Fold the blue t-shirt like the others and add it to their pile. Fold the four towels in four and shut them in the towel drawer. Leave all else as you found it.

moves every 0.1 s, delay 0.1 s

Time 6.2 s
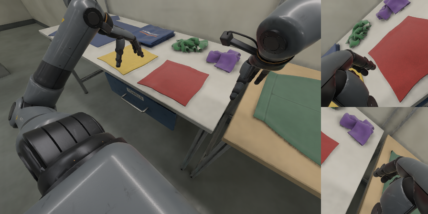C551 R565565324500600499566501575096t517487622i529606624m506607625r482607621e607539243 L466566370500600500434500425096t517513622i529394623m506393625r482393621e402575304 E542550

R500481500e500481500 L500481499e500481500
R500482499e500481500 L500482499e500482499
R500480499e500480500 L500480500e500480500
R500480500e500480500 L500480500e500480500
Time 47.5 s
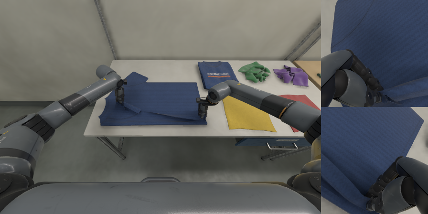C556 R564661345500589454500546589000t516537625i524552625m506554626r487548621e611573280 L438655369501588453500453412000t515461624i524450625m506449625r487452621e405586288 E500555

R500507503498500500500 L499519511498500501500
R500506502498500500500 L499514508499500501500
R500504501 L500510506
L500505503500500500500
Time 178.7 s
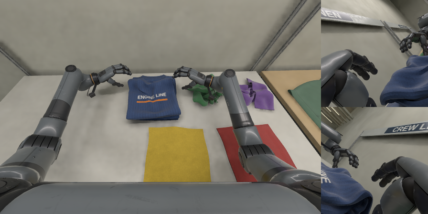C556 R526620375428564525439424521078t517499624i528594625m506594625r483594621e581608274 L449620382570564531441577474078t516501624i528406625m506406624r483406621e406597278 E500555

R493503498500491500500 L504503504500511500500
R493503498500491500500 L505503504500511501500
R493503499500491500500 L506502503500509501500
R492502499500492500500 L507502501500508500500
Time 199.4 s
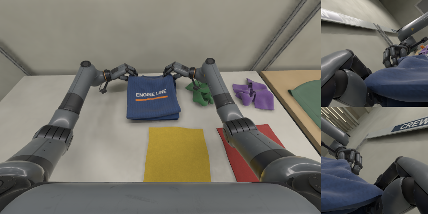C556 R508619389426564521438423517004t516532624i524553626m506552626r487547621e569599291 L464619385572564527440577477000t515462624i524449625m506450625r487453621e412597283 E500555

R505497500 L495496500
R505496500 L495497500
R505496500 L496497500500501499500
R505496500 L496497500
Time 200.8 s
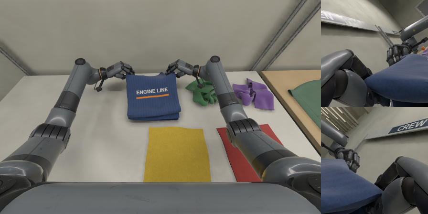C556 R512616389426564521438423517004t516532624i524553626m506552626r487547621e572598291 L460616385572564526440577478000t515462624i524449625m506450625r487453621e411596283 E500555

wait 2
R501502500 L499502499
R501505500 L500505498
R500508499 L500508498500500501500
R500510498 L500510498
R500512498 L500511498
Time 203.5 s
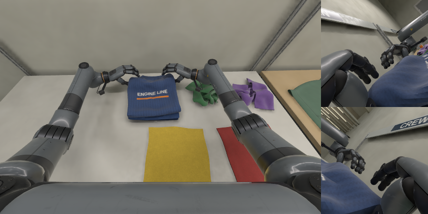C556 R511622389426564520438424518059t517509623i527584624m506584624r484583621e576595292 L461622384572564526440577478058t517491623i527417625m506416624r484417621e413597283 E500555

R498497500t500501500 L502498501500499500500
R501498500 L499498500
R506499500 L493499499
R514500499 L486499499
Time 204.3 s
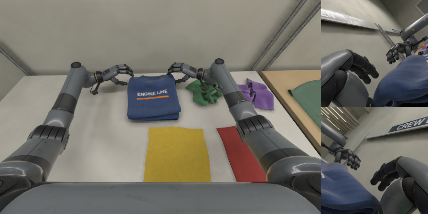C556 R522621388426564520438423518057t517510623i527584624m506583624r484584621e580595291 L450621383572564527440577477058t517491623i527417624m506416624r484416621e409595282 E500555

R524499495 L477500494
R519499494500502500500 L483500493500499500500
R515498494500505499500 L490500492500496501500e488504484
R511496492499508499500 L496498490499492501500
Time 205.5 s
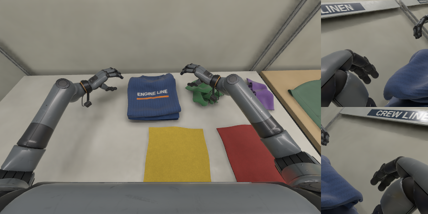C556 R536614375446570547448429547057t517510623i527584624m506583624r484584621e607597260 L440615369550569552452572450058t517491623i527417624m506416624r484416621e392600246 E500555

R499494485500511499500e512494480 L501495486499488501500e481481476
R497495486500509500500 L500497488499489501500e480477482
R498496488500510500500 L501499488500490501500e489487482
R500498489500511499500 L505498486500492500500e508511479
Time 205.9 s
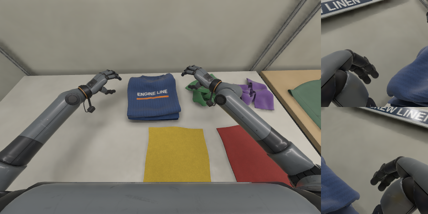C556 R535612369455571554456429555057t517510623i527584624m506583624r484584621e604603249 L440613363539571558460570441058t517491623i527417624m506416624r484416621e385592237 E500555

R500500489499510499500 L507498486500492500500e527532476
R497502487499511499500 L507499486500490500500
R493502484499512499500 L510500484499488501500
R489501482499513499500 L513500482499487501500
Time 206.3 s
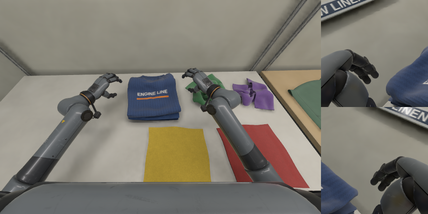C556 R534612363465572560464431563057t517510623i527584624m506583624r484584621e586617238 L443613356530572563469570435058t517491623i527416624m506416624r484416621e402609226 E500555

R486501481498513499500e445517473 L516500480499487501500
R484502480498513499500e449511473 L520500479499487501500
R482502480499513499500e450505473 L522499480499488501500e561512476
R481502481499512499500e452501474 L522499480499489501500e551503477
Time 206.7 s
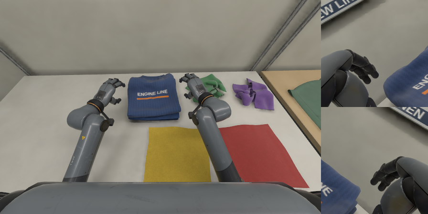C556 R528612355478574564477432570057t517510623i527584624m506583624r484584621e562622226 L450613347517573566483568429058t517491623i527416624m506416624r484416621e431619215 E500555

R480502482499510499500e457497477 L520500481500490501500e546498477
R483502485499508499500e466495481 L517500485500491500500e540496481
R488501490499507499500e475494486 L514499489499493500500e529495487
R493501495 L509500494e517496492
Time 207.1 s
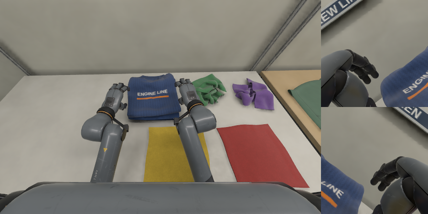C556 R521612348487575565486433573057t517510623i527584624m506583624r484584621e547620217 L457613341507574567493567426058t517491623i527416624m506416624r484416621e449617207 E500555

R497501498 Le506498497
hold
hold
hold
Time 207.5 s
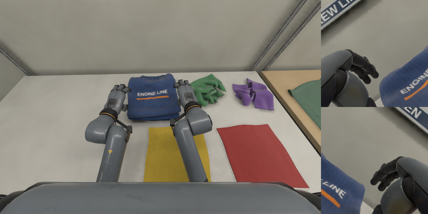C556 R520613348488575565487434574057t517510623i527584624m506583624r484584621e546620216 L458613340507574566493567426058t517491623i527416624m506416624r484416621e450617206 E500555

B494500500
B480500500
B465500500
B454500500
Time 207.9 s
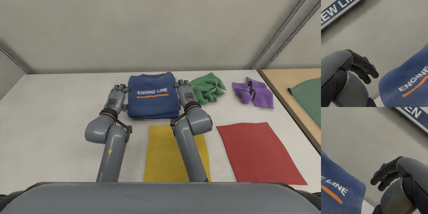C556 R520613347488575565487434574057t517510623i527584624m506583624r484584621e546620214 L458614340507575566493566425058t517491623i527416624m506416624r484416621e450617204 E500555

B452500500
B458500499
B471500499
B486500500
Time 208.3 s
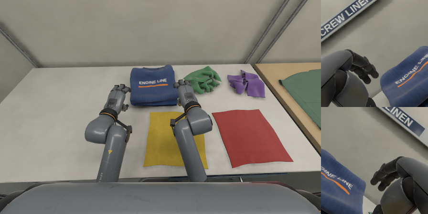C555 R520612348488574566487433573057t517510623i527584624m506583624r484584621e546620218 L458613341507574567493567426058t517491623i527416624m506416624r484416621e450617207 E500555

hold
hold
hold
hold
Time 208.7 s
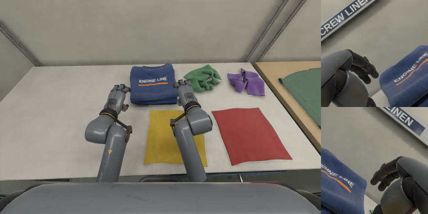C556 R520613347488575565487434574057t517510623i527584624m506583624r484584621e546620216 L458613340507575566493567426058t517491623i527416624m506416624r484416621e450617205 E500555

hold
hold
hold
hold
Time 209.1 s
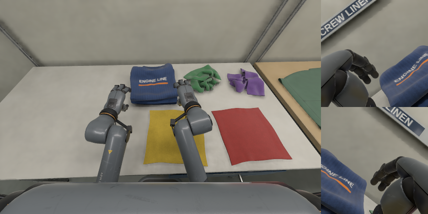C556 R520613348488575565487434574057t517510623i527584624m506583624r484584621e546620216 L458613340507574566493567426058t517491623i527416624m506416624r484416621e450617206 E500555

hold
hold
Re513502503
Re527504507
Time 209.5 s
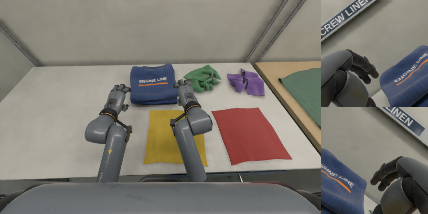C556 R520613348488575565487434574057t517510623i527584624m506583624r484584621e549620217 L458613340507574566493567426058t517491623i527416624m506416624r484416621e450617206 E500555

R500499501e533504510
Re534503511
Re534501512
R499501500e527500510 L501501501
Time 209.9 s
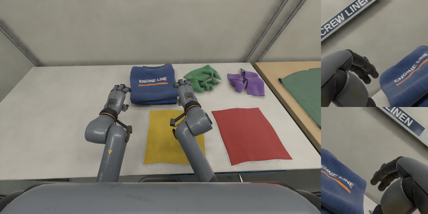C556 R520613348488575565487434574057t517510623i527584624m506583624r484584621e563621222 L458613340507574566493567426058t517491623i527416624m506416624r484416621e450617206 E500555

R498504501501500500500e515499505 L503504502501500500500e499500501
R497507503502500500500e505499502 L505508504e497501501
R495509504502500501500e500500500 L506510506502500500500e497501502
R495511505503500501500e499500501 L507512508503500500500e498502504
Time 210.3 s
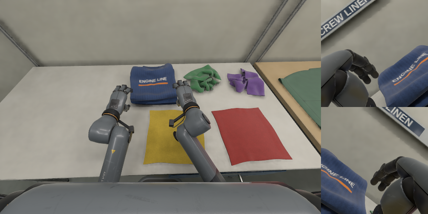C556 R519616349488574567487432572057t517510623i527584624m506583624r484584621e566621223 L460616342507573568493568427058t517491623i527416624m506416624r484416621e449617207 E500555

R495512507503499500500e500501503 L508513509503500499500e502502505
R495512508503499500500e500501505 L508513509503500499500e506502506
R495511509503500501500e500501507 L507511510503500500500e506502507
R496510510503500501500e498501507 L505510511503500500500e504502508
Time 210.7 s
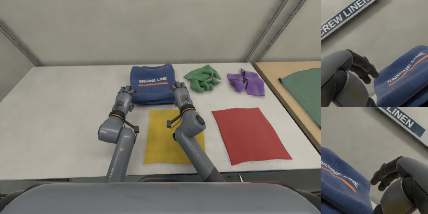C556 R517621352487570570487429569057t517510623i527584624m506583624r484584621e566622225 L463621346507570571493571430058t517491623i527416624m506416624r484416621e451618209 E500555

R496508511503500501500e495501506 L504509511503500500500e505502508
R496508511503500500500e494502507 L503507511503500500500e505502509
R497507511502500500500e495502508 L502505511e503503510
R498505513e500501512 L501504511501500499500e500503510
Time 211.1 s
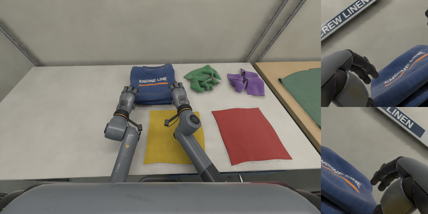C556 R515624357487567573488426566057t517510623i527584624m506583624r484584621e564622228 L465625351507567574493574433058t517491623i527416624m506416624r484416621e453619213 E500555

R498504515e507500518 L501503512e499503511
R498503517501500500500e512500522 L501503512500500500500e498504512
R499502517e514499523 L501501513e497504513
R499501516e510498522 L500501514e495504514
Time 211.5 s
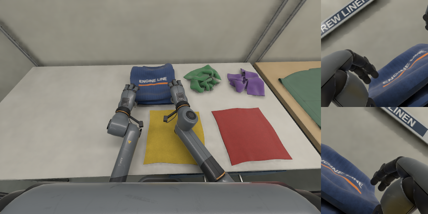C556 R515625364487567573488425566057t517510623i527584624m506583624r484584621e568622237 L465625357507567574493574433058t517491623i527416624m506416624r484416621e452621219 E500555

R498500516 L500501514e494503516
R497500516 L500500515e494503516
R498499515 L500500515e494503515
R499499512 L500500512e495502513
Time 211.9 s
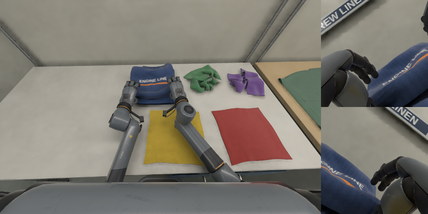C556 R514625371487567573488426566057t517510623i527584624m506583624r484584621e568622245 L465626363508567574494574433057t517490623i527416624m506416624r484416621e449622226 E500555

R499499509 L500499509e496501510
R499500505 L500499506e498501507
Le499500503
hold
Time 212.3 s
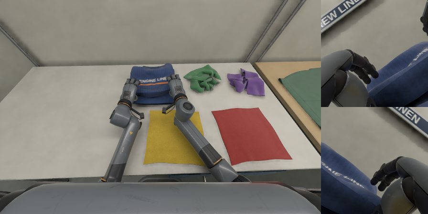C556 R513625374487567573488426566057t517510623i527584624m506583624r484584621e567621247 L465625366508567574494574433057t517490623i527416624m506416624r484416621e448623228 E500555

hold
hold
Rt500502500i500498500m500498500r500498500 L500501499t500498500i500502500m500501500r500502500
R501501499t500505500i499494500m500495500r500495500 Lt500494500i499505500m500505500r500505500
R501501498 L500502498
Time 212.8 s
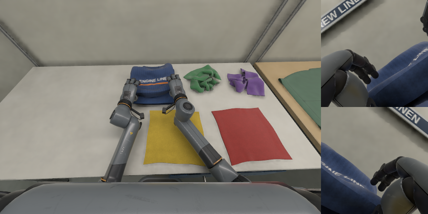C556 R514626374487567573488426566054t517511623i527582624m506581624r484582621e567622247 L465626366508567574494574433054t517488623i527418624m506418624r484418621e448623228 E500555

R501501498t500505500i499495500m500495500r500495500 Lt500495500i500505500m500505500r500505500
R500501498t500504500i500495500m500495500r500495500 L500501498t500496500i500505500m500505500r500505500
R500502499t500504500m500495500r500495500 L500501498t500496500i500505500m500505500r500505500
R500502499t499504500i500496500m500495500r500495500 L500502498t500496500i500505500m500505500r500505500
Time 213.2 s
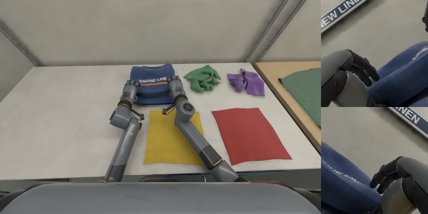C556 R514626373487567573488425566042t517516623i526575624m506575624r485576621e567622246 L465626365508567574494574433042t517483623i526425625m506425624r485424621e448623227 E500555

R501502498t499504500i500496500m500495500r500495500 Lt500496500i500504500m500504500r500505500
Rt500504500i500496500m500495500r500495500 L499502499t500496500i500504500m500504500r500505500
R501501499t500504500i500496500m500495500r500495500 L499502498t500496500i500504500m500504500r500505500
R500502498t500504500i500496500m500495500r500494500 Lt500496500i500504500m500504500r500505500
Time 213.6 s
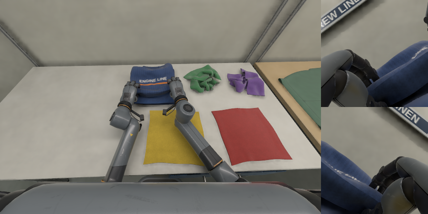C556 R514627372487567573488425566032t517521624i526570624m506569624r485569621e567622245 L465627364507567574493574433033t517479624i526430624m506430624r485430621e449622226 E500555

R500502498t500504500i500496500m500495500r501494500 L500501498t500496500i500504500m500504500r500505500
R500501499499499501500t500504500i500496500m500495500r501494500 L500501498t500496500i500504500m500504500r500505500
R501501499t500505500i500496500m500495500r501494500 L500501498t500496500i500504500m500504500r500505500
R501501498500500500500t500505500i500496500m500495500r501494500 L500501499t500495500i500505500m500504500r500505500
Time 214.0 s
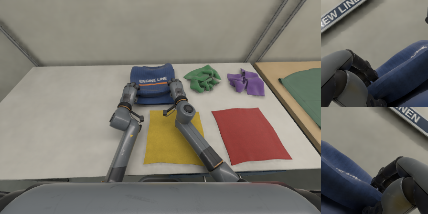C556 R514627371486567573488426566023t517525624i525566624m506563625r486562621e568622244 L465628363507567574493574433024t517475624i525435625m506435624r486437621e449622225 E500555

R500502498t500505500i500496500m500495500r501494500 L500501498t500495500i500505500m500505500r500505500
R500502499t500505500i500496500m500495500r501494500 L500502498t500495500i500505500m500505500r500505500
R501502499t500505500i500496500m500495500r501494499 L500502498t500494500i499505500m500505500r500505500
R501502498t500506500i500496500m500494500r501494499 L499502499t499494500i499506500m500505500r500505500e496501499
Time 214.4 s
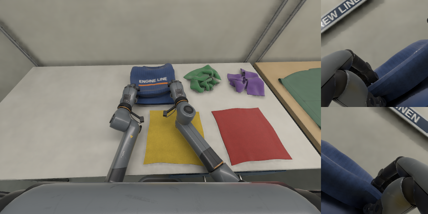C556 R514628371486567573488426566013t517530624i525561625m506558625r487555621e567622243 L465628363508567574493574433015t517471624i525439625m506440625r486442621e450622225 E500555

Rt500506500i500495500m500494500r501494499 L499501499t499493500i499506500m500505500r500505500e494501499
Rt500507499i500495500m500493499r500495500 L500501499t500492499i499507499m500506499r500505500
R500501500i499494500m500492499r500495500 Lt500491499i499508499m500506499r501506500
Rt500504499i499493500m500497499 Lt500496499i499508499m500506500r501506499
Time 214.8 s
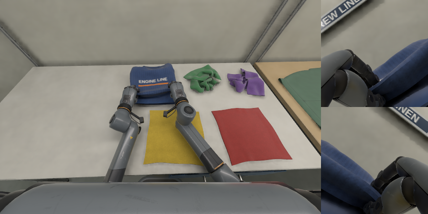C556 R514628370486567573488426566009t517531625i524558625m506554626r487550622e567622243 L465628362507567574494574434008t517468625i524443626m506444625r487447622e449622224 E500555

Ri499492499m500498498 Li500503499m500506500
Ri499491498 Li500502499m500507499
Rt501515496i499492497m500493497 Lt501485496i499509497m500505497
Rt503531489i499484493m500489496 Lt503468489i499517493m500508495
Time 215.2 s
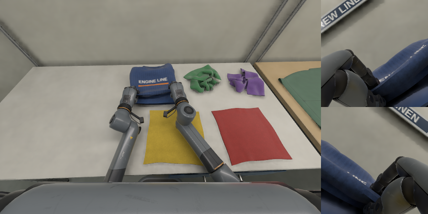C556 R514628370486567573488426566008t516529625i524554626m506554625r487549622e567622243 L465628362508567574493575434007t517470625i524448625m506447626r487451621e449622224 E500555

Rt506544479i498477488m500485493 Lt506455479i498525488m500512492r500502500
Rt507546476i498475487m500484492 Lt507452475i498526487m500514492
Rt507546476m500484491 Li498526486
Ri498475487r501492496 Lm500515492
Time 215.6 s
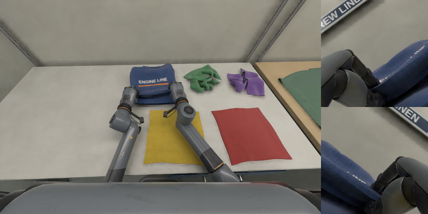C556 R514628370486567573488426566005t516532624i524553625m506553626r487550622e567622243 L465628362508567574494575434003t516467625i524448625m506447626r487450622e448622224 E500555

Ri498474487m500483491
Rt507546476 Lr501509496
Ri498473486
R500499501 L499500502
R500496504m500483491 L499497504
R499493507 L499493508499500501500
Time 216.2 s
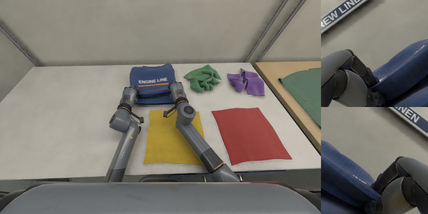C556 R514628371486567573488426566005t516532624i524554626m506553626r487548621e568622244 L465628363508567574494575434003t517466624i524447626m506447626r487452622e448622225 E500555

R499488510499500500500 L500489512
R499483513 L500484514499500500500
R500481515499500499500 L499482516e475500524
R500480515499500499500 L499480517499500500500e469498527
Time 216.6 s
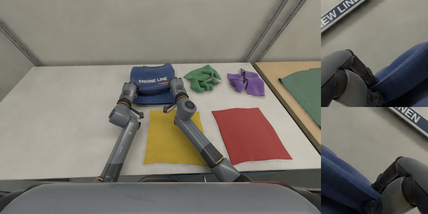C556 R514622375486568572488426567005t516532624i524554626m506552626r487547621e570620251 L465622368507568573493573433003t517466624i524447626m506447626r487452622e439623233 E500555

R499479516499500500500 L499480517498500501500e472496529
R499479515499500500500 L499479517e479495528
R499479515499500500500 L500480517499499500500e485495526
R500479515499500500500 L499479517499499500500e489494526
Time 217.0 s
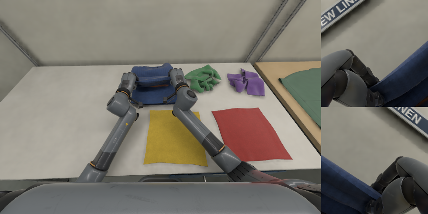C556 R514614382487569571487428568005t516532624i524554626m506552626r487547621e573617261 L465614375507569572493572431003t517466624i524447626m506447626r487452622e430621245 E500555

R500479515 L499479517
R499479515499501500500 L499479517499500501500
R499479515 L499480516
R500478514499500499500 L499479516499500500500
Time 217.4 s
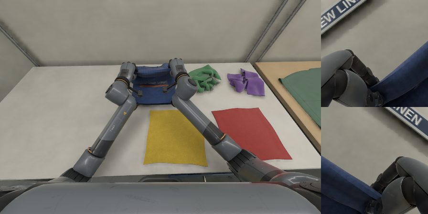C556 R513605389487570570488429569005t516532624i524554626m506552626r487547621e573613270 L464605383506571571493571430003t517466624i524447626m506447626r487452622e426618256 E500555

R500478515498500499500 L499479517498500500500
R500479515e503485522 L500479517
R500479515499500500500 L499479517499499501500
R500479515498500500500 L499479517498499500500
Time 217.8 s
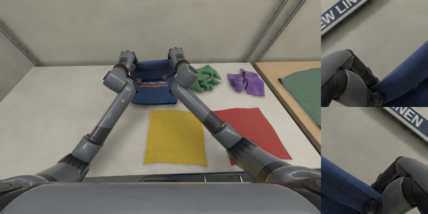C556 R513596396488572568487431571004t516532624i524554626m506552626r487547621e574607280 L464596390506572569493569428003t517466624i524447626m506447626r487452622e424613267 E500555

R499479514 L499479516498500500500
R499479514499500500500 L498478516
R499479514498500500500 L498478516499500500500
R499478515 L499478516
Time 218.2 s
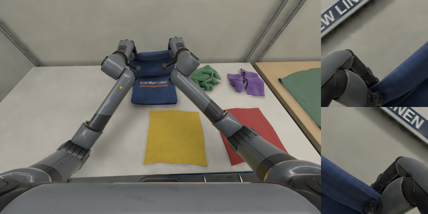C556 R513587402488574567487432573004t516532624i524554626m506552626r487547621e573601288 L464587398506574567493568427003t517466624i524447626m506447626r487452622e424607277 E500555

R500478514499500499500 L499478516499500501500
R500478513498500499500 L499479516498499501500
R499478513 L499478515498499500500
R499478513499500500500 L499477514
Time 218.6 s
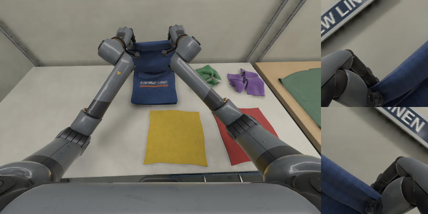C556 R513577408488576564486435574004t516532624i524554626m506552626r487547621e571593295 L464578405506576565493565425003t517466624i524447626m506447626r487452622e425600286 E500555

R499478513498500500500 L499477514499500500500e498481519
R500477512 L499477514498500500500e499480519
R500476512498500500500 L499477513498500500500
R500476511 L499476512498500501500
